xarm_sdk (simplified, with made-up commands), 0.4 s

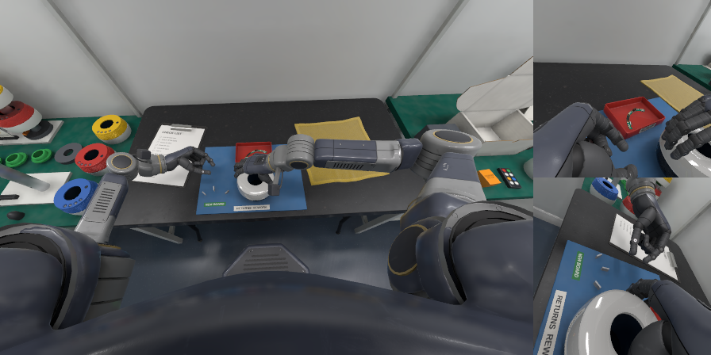R 377 24 817, -2 5 -100, 41 91 4, 96, tips 16 -22 118, 22 114 119, 4 116 119, -13 114 117, -27 108 100. L 430 183 835, -25 -78 -57, -95 31 -1, 8, tips 15 -31 125, 16 -64 126, 7 -43 74, -10 -40 66, -21 -39 59. Base. Head -3 62. Camera 98 -2 1369, 47 -2 -88, -5 -100 0
right.set_servo_cartesian([377.1, 24.2, 816.6, 177.8, -2.1, 156.1])
right.set_gripper_position(850)
right.move_thumb(16.2, -21.7, 118.5)
right.move_index(22.2, 114.2, 118.6)
right.move_middle(4.0, 115.9, 119.3)
right.move_ring(-12.9, 113.6, 117.4)
right.move_little(-27.4, 107.7, 100.0)
left.set_servo_cartesian([429.7, 182.6, 834.8, -179.4, -55.0, -108.7])
left.set_gripper_position(70)
left.move_thumb(15.0, -30.5, 124.7)
left.move_index(15.6, -63.7, 125.5)
left.move_middle(6.7, -43.3, 74.2)
left.move_ring(-9.7, -40.1, 66.0)
left.move_little(-21.0, -39.4, 59.5)
base.move(0.0, 0.0, 0.0)
head.move(-2.8, 61.9)

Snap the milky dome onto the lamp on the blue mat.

right.set_servo_cartesian([391.2, 11.6, 814.4, 177.8, -2.0, 149.5])
right.move_thumb(14.8, 29.2, 124.5)
right.move_index(19.8, 86.4, 124.7)
right.move_middle(4.2, 100.2, 121.7)
right.move_ring(-11.4, 107.0, 119.5)
right.move_little(-27.8, 108.7, 98.7)
left.set_servo_cartesian([429.5, 182.4, 834.9, -179.4, -55.0, -108.7])
left.set_gripper_position(71)
left.move_thumb(14.8, -30.7, 124.6)
left.move_index(15.5, -63.9, 125.3)
left.move_middle(6.6, -43.3, 74.4)
left.move_ring(-9.7, -39.8, 65.3)
left.move_little(-20.8, -39.4, 59.5)
base.move(0.0, 0.1, 0.0)
head.move(-2.8, 61.8)
